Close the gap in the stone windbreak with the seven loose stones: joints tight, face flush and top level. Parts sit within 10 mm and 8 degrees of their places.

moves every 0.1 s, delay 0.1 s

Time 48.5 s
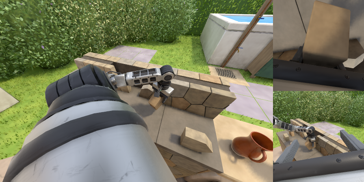C543 R590512252463507593587467537110e590568166 L539612353504599513429494570052e465570344 E563543

L483493507498482498500e482493500
L483493507498482498500e482493499
L483493507498482497500e482493498
L483493507497482497500e482494497
L482493507497483498500e482497495
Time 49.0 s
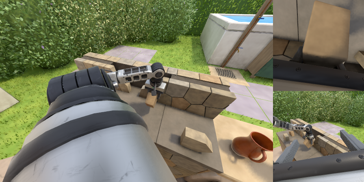C543 R590512252463507593587467537110e590568166 L529611358506599512409500542052e455566343 E563543

L482493508498483498500e484497494
L483493507497482498500e484499493
L483493507497482497500e486503491
L482493507497482498500e486505490
L481493507497482498500e488506489
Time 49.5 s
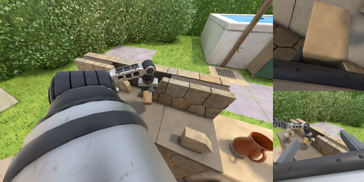C543 R590512252463507593587467537110e590568166 L520610362508599510401507509052e446566338 E563543

L482492508496482498500e489505490
L481493508496482498500e490505490
L481492508496482498500e490506489
L480493508496482498500e491506489
L479493510496482498500e493506489
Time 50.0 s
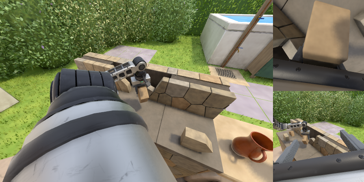C543 R590512252463507593587467537110e590568166 L509609367509599507404510474052e441570332 E563543

L479492511496482498500e494505491
L478492512495483498500e491497495
L478492514495483499500e489491499
L478492517495482499500e493493500
L479492521495482499500e498497501
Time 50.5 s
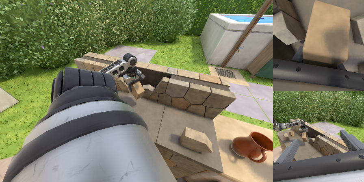C543 R590512252463507593587467537110e590568166 L497608373510599503419510443052e436570328 E563543

L482492526496482499500e503497506
L493492533496482499500e510492516
L503494537495483499500e517487524
L511501538495484499500e523485526
L514508535496485499500e525487523
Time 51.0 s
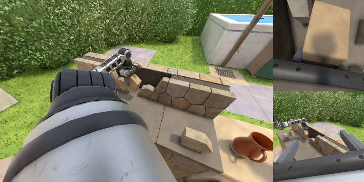C543 R590512252463507593587467537110e590568166 L491606389511599498443504418052e441566335 E563543

L510512523497488499500e519495513
L504513510498492499500e510502503
L501507501499496499500e503503499
L501499499e500501499
Le499499500
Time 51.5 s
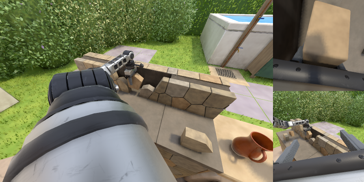C543 R590512252463507593587467537110e590568166 L494615400511599495461499408052e450564341 E563543

hold
L501495500500500498500
L500501500500500496500
L500509499499500495500
L500515499
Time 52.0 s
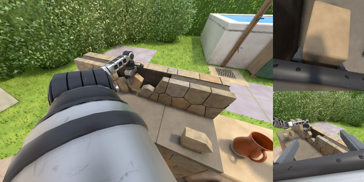C543 R590512252463507593587467537110e590568166 L495616400513599495461501408052e449565341 E563543

L501516499499500497500
L500514500
L500513499
L500511499
L500509500
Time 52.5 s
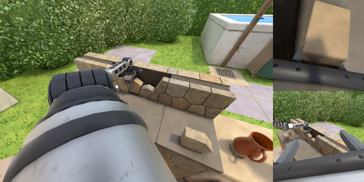C543 R590512252463507593587467537110e590568166 L494627400516599494461501408052e452569339 E563543

L500507500
L500505499
L500502499
L500500499
L500500499
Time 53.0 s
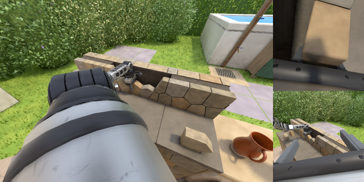C543 R590512252463507593587467537110e590568166 L494633400516598494461501408052e453571339 E563543

hold
hold
L500495500
hold
hold
hold
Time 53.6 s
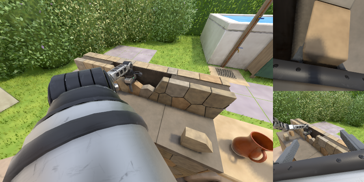C543 R590512252463507593587467537110e590568166 L494633400516598494461501408052e453571339 E563543

L500495499
hold
hold
L500495500
L500495499
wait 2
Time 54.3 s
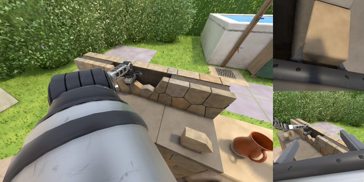C543 R590512252463507593587467537110e590568166 L494633400516598494461501408052e453571339 E563543

hold
L500499500500500500540
L500499500500500500540
L499500499500500500531
hold
L499501499
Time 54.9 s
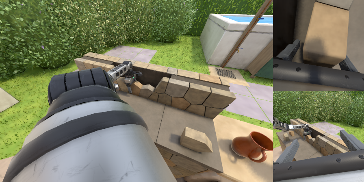C543 R590512252463507593587467537110e590568166 L494632400517598494461501408094e453571339 E563543

L498491500499500501500
L495478501500500502500
L492464500504500502500
L489457495507500502500
L486458486511500502500
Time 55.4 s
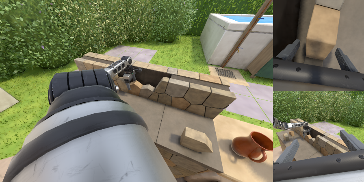C543 R590512252463507593587467537110e590568166 L492621400515599498461504408094e449568339 E563543

L483464477514500502500
L480474471516500504500
L479483468516500505500
L474491472516500506500
L466496478515499508500
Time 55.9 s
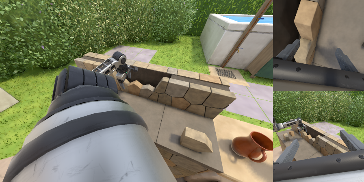C543 R590512252463507593587467537110e590568166 L482605387508596526459527413094e432571323 E563543

L458501488513499511500
L454504498510498514500e481493472
L453507506506497516500e485488487
L454510511502496517500
L456510514498496517500
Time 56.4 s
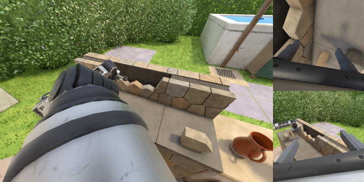C543 R590512252463507593587467537110e590568167 L458607384484588544454533417094e421570306 E563543

L457510515495495516500e504499511
L457510515493494516500e507500514
L456511515493493515500e505494517
L456511516493494513500e502490517
L458511515494495510500e503492516
